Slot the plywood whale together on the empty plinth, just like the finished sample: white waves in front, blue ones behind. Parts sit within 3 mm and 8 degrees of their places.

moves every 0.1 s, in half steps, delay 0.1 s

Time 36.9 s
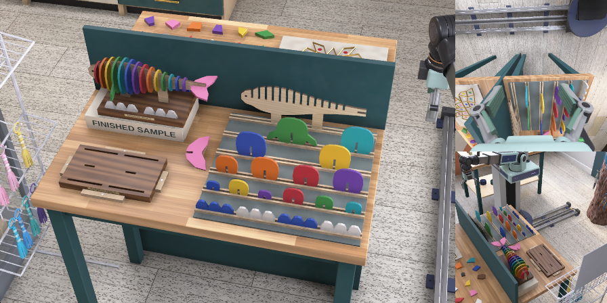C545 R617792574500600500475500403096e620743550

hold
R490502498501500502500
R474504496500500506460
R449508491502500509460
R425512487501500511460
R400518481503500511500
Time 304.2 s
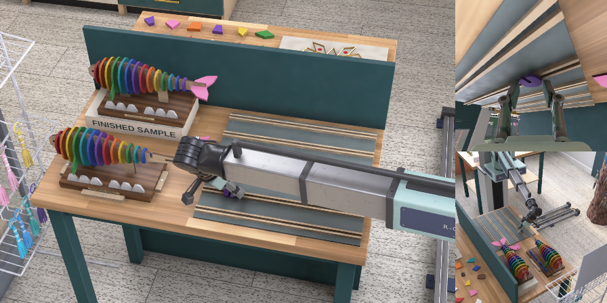C545 R492843557541586530436503577051e491791529

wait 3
R500496500
R500492500
R500488500
R500486500
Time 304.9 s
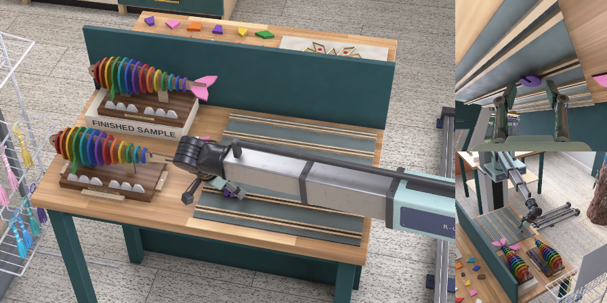C545 R492843557541586530436504577055e491791529

R500486500494498507500
R500486500488494515496
R498488500480488524500
R498488500474484529500
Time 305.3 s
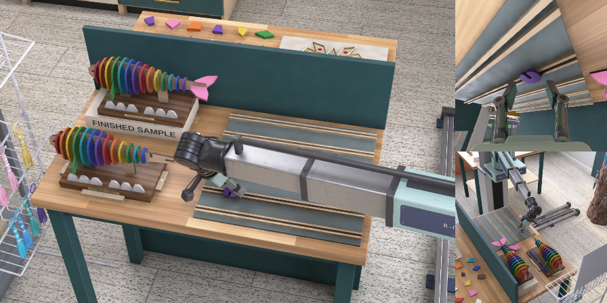C545 R492841557540587529436504577055e493788530

R497488497471482532500
R496488499469482533500
R497486497467482533500
R496488499465482530500
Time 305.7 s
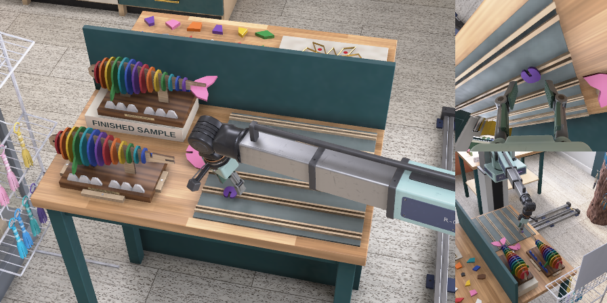C545 R492839557523595519429503570051e502782535

R499488498465482530500
R499488498466482528500
R499486498464482528500
R497484497462482528500
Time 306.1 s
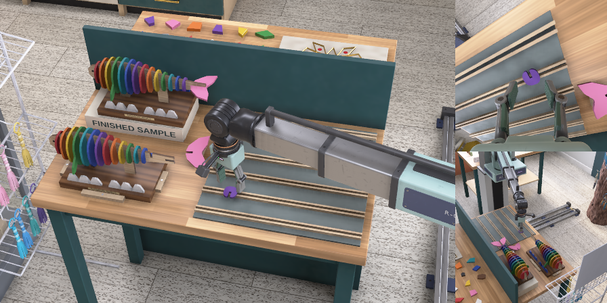C545 R491837556505600501422503562051e511778543

R497484497463482526500
R499484498463482526500
R498486500461484523500
R498486500461482523500
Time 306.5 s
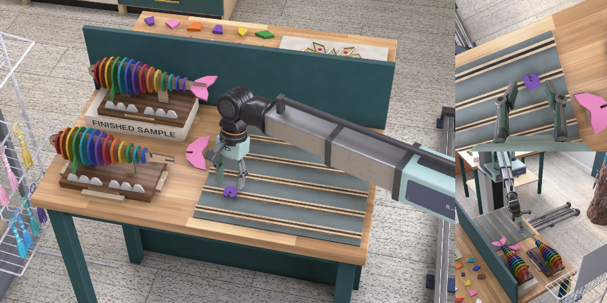C545 R491834556489597478415502552051e517778553

R500486500459482523500
R500486500460482521500
R501486502458482520500
R501488504458482518500
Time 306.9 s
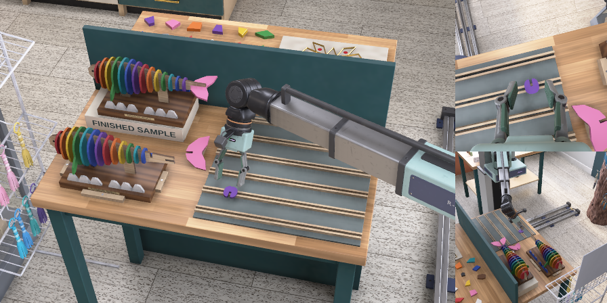C545 R491832556480587455409501542051e521780565

R502494507456482518500
R502498507459482516500
R502504507462484513500
R501508504466486512500
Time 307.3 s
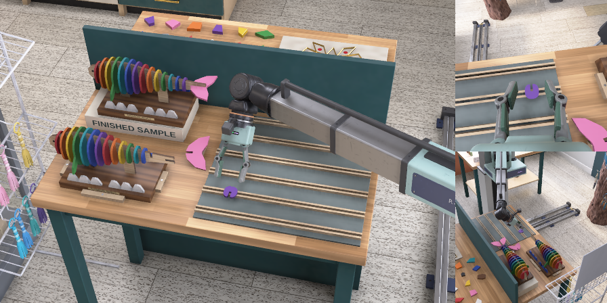C545 R491830556478572434406501533051e522787577

R501510502473490508500
R502512500480492505500
R500514500
R500514500
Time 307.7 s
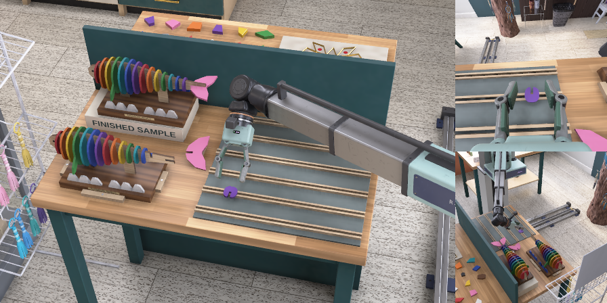C545 R491832557479558421403500526051e521795584

R500512500
R500510500
hold
hold
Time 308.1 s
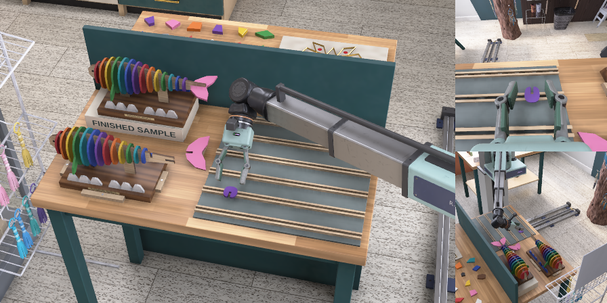C545 R491834557480556420403500525051e520798585

hold
hold
R500510498
R500520498
R500528498
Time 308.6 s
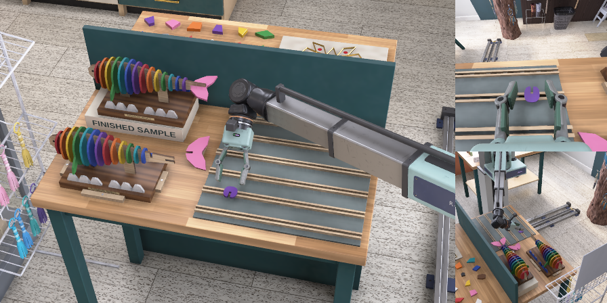C545 R491834557480557420403501525051e520798585

R500532500
R500532500
R500530502
R500524500500500502500
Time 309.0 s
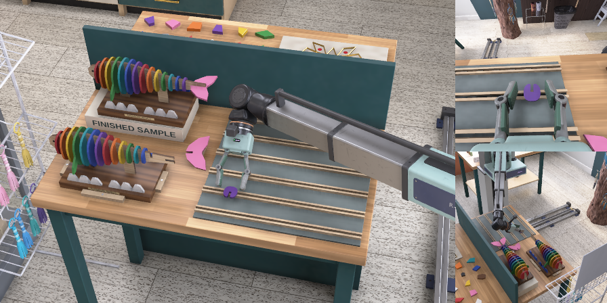C545 R491839557480556420403501525051e520803585

R500518500
hold
hold
hold
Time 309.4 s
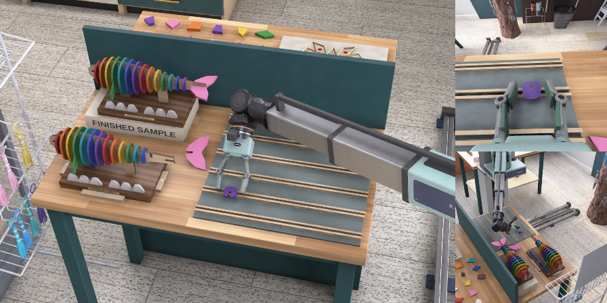C545 R491842557479556420403500525051e520806585

R500500500500500500475
hold
hold
hold
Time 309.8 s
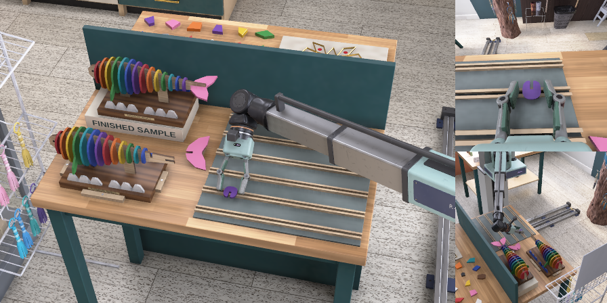C545 R491843557479556420403500525038e520806585

hold
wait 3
R500496500
R500490500
R500486500
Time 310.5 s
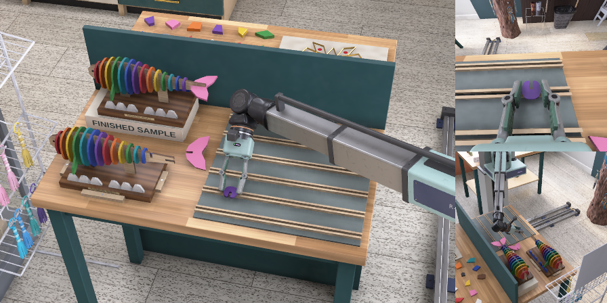C545 R491842557479556420403500525035e520806585

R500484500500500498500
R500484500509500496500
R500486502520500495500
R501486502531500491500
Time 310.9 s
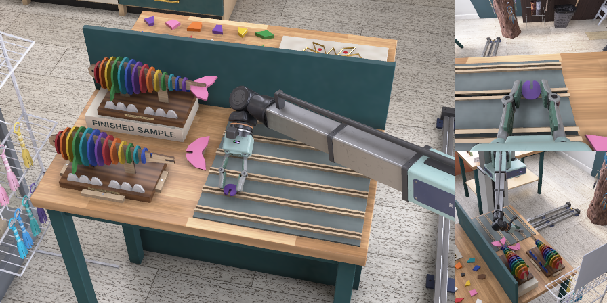C545 R491840557480558421403501525035e520803585

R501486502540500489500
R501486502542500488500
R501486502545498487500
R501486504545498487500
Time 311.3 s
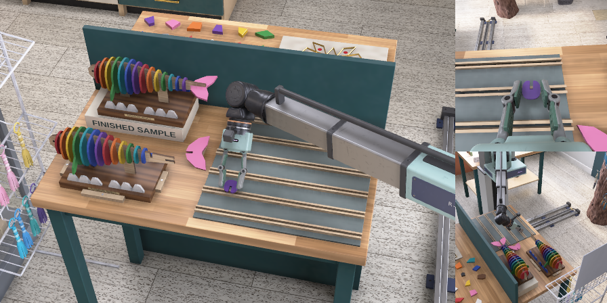C545 R491838557484575435403501525035e519794578

R501486504547498487500
R501486504546498489500
R501486502546498489500
R501486504544498489500
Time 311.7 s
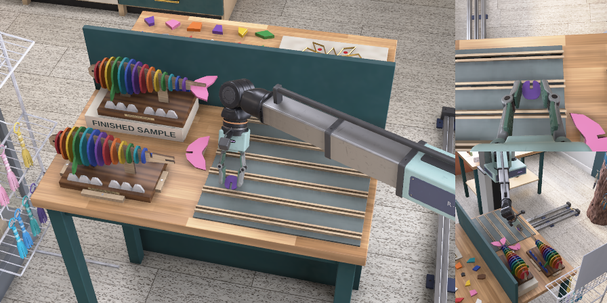C545 R492836558491590457403502524035e516784568

R501486504545500487500
R501486504545500487500
R501486504547500487500
R500488506546498489500
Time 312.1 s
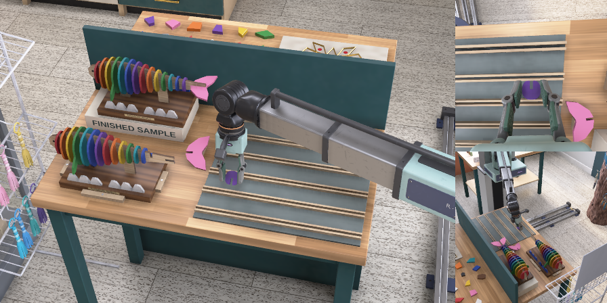C545 R492834558497597477403502524035e514777556

R500494506546498489500
R500502506544498489500
R501510504545498487500
R501514504545498487500
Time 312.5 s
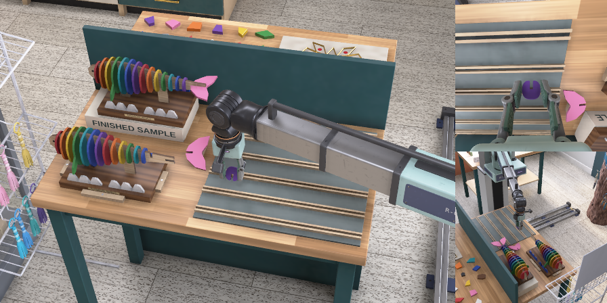C545 R492832560504600506403503524035e511775544

R501514504547500487500
R501514504546500489500
R501514504546498489500
R501514504542498490500
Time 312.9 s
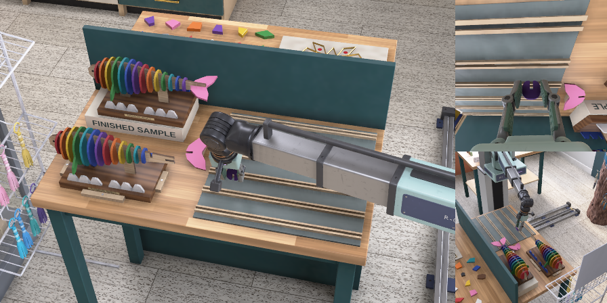C545 R492834560511595529403504525035e508779532

R501514502537498491500
R500512502529500493500
R500514500520500495500
R500516500511500497500
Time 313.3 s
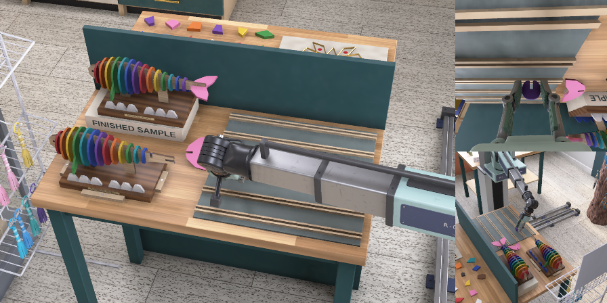C545 R492837561516585550403503524035e506785523

R500516500
R500514502
R500512500
hold
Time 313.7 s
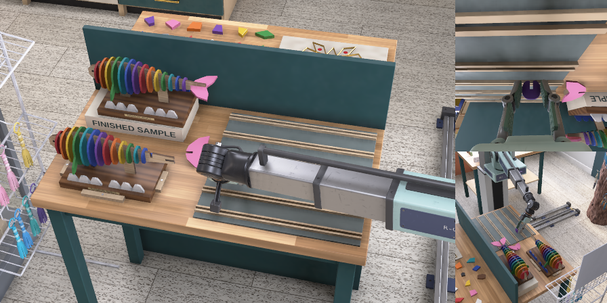C545 R492839561517583553403504524035e505789520

hold
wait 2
R500504500502500500500
R500508500
R500512500504500499500
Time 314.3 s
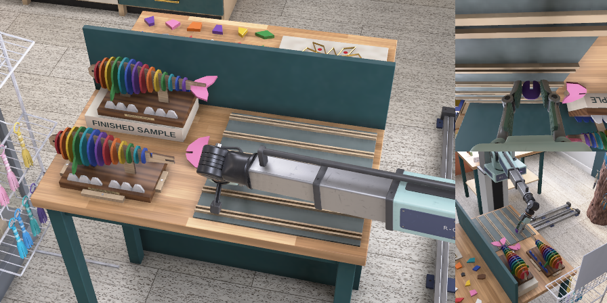C545 R492840561517583553403504525035e505790520

R500514500506500500500
R500514500
R500510500
R499508498
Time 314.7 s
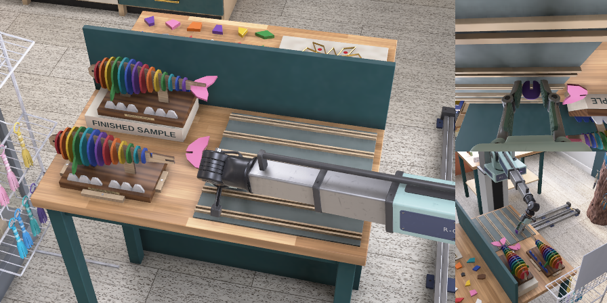C545 R492842561517582555403503525035e505792519

R499506498
hold
R500502500
hold
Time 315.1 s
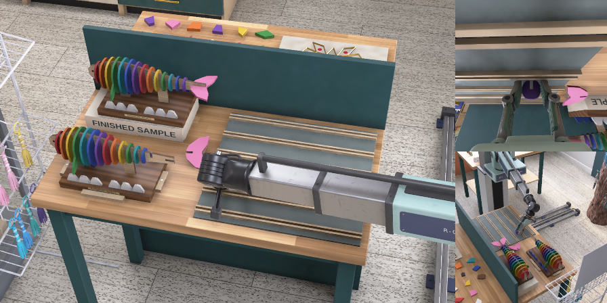C545 R492843561517581556403503525035e505794519

hold
R500502500498500500510
R500502500500500500505
hold
R500502500500500500500
R500500500500500500512
hold
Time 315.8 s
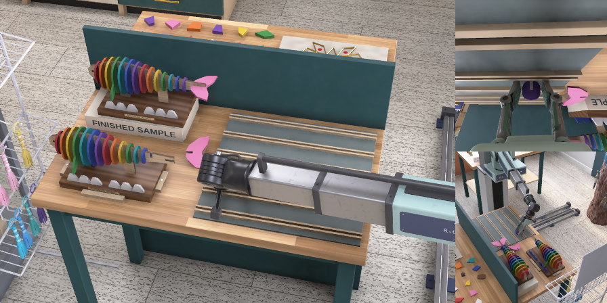C545 R492844561517581556403503525040e505794519

hold
hold
hold
hold
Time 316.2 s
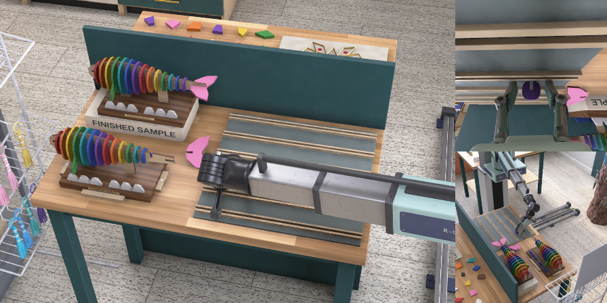C545 R492844561517581556403503525052e505794519

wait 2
R500494500
R500488500
R500482500
R500480500
R500480500
